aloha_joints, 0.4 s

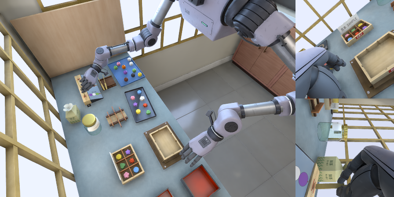R joints 19 9 73 79 -42 -129, 664 -202 895, 86 5 -50, 14 93 33, 0, tips 15 35 125, 21 53 126, 5 45 63, -12 43 56, -28 41 50. L joints -47 55 127 8 -40 49, 307 399 907, 0 0 -100, -100 0 0, 96, tips 15 12 123, 26 -105 124, 5 -106 125, -16 -106 122, -40 -102 103. Torso joints 540. Base. Camera 598 536 1654, -26 -53 -81, -88 47 -2
[-0.819, 0.958, 2.212, 0.134, -0.707, 0.853, 1.00, 0.015, 0.012, 0.123, 0.026, -0.105, 0.124, 0.005, -0.106, 0.125, -0.016, -0.106, 0.122, -0.040, -0.102, 0.103, 0.329, 0.151, 1.271, 1.372, -0.738, -2.247, 0.00, 0.015, 0.035, 0.125, 0.021, 0.053, 0.126, 0.005, 0.045, 0.063, -0.012, 0.043, 0.056, -0.028, 0.041, 0.050, 0.540, 0.000, 0.000, 0.000]

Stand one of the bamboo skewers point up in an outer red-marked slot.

[-0.819, 0.959, 2.212, 0.134, -0.706, 0.854, 1.00, 0.015, 0.012, 0.123, 0.026, -0.105, 0.124, 0.005, -0.106, 0.125, -0.016, -0.106, 0.122, -0.040, -0.102, 0.103, 0.343, 0.155, 1.245, 1.390, -0.747, -2.267, 0.00, 0.018, 0.048, 0.121, 0.020, 0.041, 0.120, 0.005, 0.045, 0.063, -0.012, 0.043, 0.056, -0.028, 0.041, 0.050, 0.540, 0.000, 0.000, 0.000]
